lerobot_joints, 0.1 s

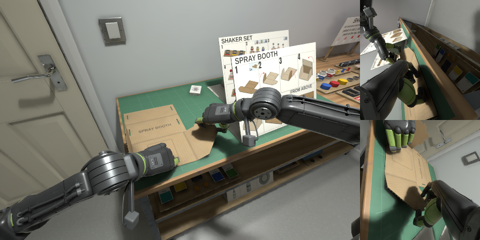R joints 83 75 -83 123 76 -45 -11, 465 -247 39, 35 -10 -93, 54 83 11, 21, tips 14 21 107, 17 70 107, 6 44 74, -10 40 66, -22 39 60. L joints 53 25 -66 128 35 -74 -11, 398 -45 1, 59 0 -81, -3 100 -2, 14, tips 15 -26 105, 18 -67 105, 7 -44 73, -9 -41 65, -21 -39 58. Torso joints 304. Base. Head -16 41. Camera 100 -27 441, 73 -21 -66, -28 -96 0
{"right_j1.pos": 82.9, "right_j2.pos": 75.4, "right_j3.pos": -83.5, "right_j4.pos": 122.5, "right_j5.pos": 75.6, "right_j6.pos": -44.6, "right_j7.pos": -10.7, "right_grip.pos": 22, "right_thumb_x.pos": 14.1, "right_thumb_y.pos": 20.7, "right_thumb_z.pos": 106.8, "right_index_x.pos": 16.8, "right_index_y.pos": 70.4, "right_index_z.pos": 107.4, "right_middle_x.pos": 6.2, "right_middle_y.pos": 43.6, "right_middle_z.pos": 74.3, "right_ring_x.pos": -9.8, "right_ring_y.pos": 40.3, "right_ring_z.pos": 65.9, "right_little_x.pos": -21.5, "right_little_y.pos": 39.1, "right_little_z.pos": 59.6, "left_j1.pos": 53.3, "left_j2.pos": 24.5, "left_j3.pos": -66.2, "left_j4.pos": 128.2, "left_j5.pos": 35.0, "left_j6.pos": -73.6, "left_j7.pos": -11.4, "left_grip.pos": 15, "left_thumb_x.pos": 14.6, "left_thumb_y.pos": -25.9, "left_thumb_z.pos": 104.8, "left_index_x.pos": 17.6, "left_index_y.pos": -66.6, "left_index_z.pos": 105.0, "left_middle_x.pos": 6.6, "left_middle_y.pos": -43.7, "left_middle_z.pos": 73.0, "left_ring_x.pos": -9.5, "left_ring_y.pos": -40.7, "left_ring_z.pos": 64.7, "left_little_x.pos": -21.2, "left_little_y.pos": -39.1, "left_little_z.pos": 58.4, "t1.pos": 304.1, "forward.pos": 0.0, "left.pos": 0.0, "turn_left.pos": 0.0, "pan.pos": -16.2, "tilt.pos": 40.9}

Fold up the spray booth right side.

{"right_j1.pos": 85.2, "right_j2.pos": 73.4, "right_j3.pos": -81.6, "right_j4.pos": 123.8, "right_j5.pos": 76.2, "right_j6.pos": -48.5, "right_j7.pos": -7.4, "right_grip.pos": 5, "right_thumb_x.pos": 20.6, "right_thumb_y.pos": 26.5, "right_thumb_z.pos": 104.3, "right_index_x.pos": 16.6, "right_index_y.pos": 70.5, "right_index_z.pos": 107.5, "right_middle_x.pos": 6.2, "right_middle_y.pos": 43.6, "right_middle_z.pos": 74.0, "right_ring_x.pos": -9.9, "right_ring_y.pos": 40.6, "right_ring_z.pos": 65.8, "right_little_x.pos": -21.3, "right_little_y.pos": 39.1, "right_little_z.pos": 59.7, "left_j1.pos": 52.6, "left_j2.pos": 24.8, "left_j3.pos": -66.9, "left_j4.pos": 127.6, "left_j5.pos": 34.5, "left_j6.pos": -72.9, "left_j7.pos": -11.8, "left_grip.pos": 18, "left_thumb_x.pos": 16.9, "left_thumb_y.pos": -24.7, "left_thumb_z.pos": 106.4, "left_index_x.pos": 16.5, "left_index_y.pos": -69.5, "left_index_z.pos": 107.3, "left_middle_x.pos": 6.6, "left_middle_y.pos": -43.8, "left_middle_z.pos": 73.2, "left_ring_x.pos": -9.5, "left_ring_y.pos": -40.8, "left_ring_z.pos": 64.1, "left_little_x.pos": -20.9, "left_little_y.pos": -39.2, "left_little_z.pos": 58.4, "t1.pos": 303.7, "forward.pos": 0.0, "left.pos": 0.1, "turn_left.pos": 0.0, "pan.pos": -16.1, "tilt.pos": 40.9}
